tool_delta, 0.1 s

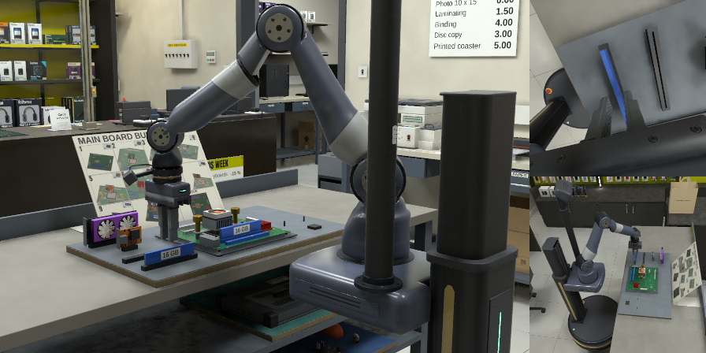R -214 383 1449, 1 100 0, -69 0 72, 20. Base. Camera 469, 0 17 99, 100 0 0

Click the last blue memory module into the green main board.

R499499513500500499500 B500500500
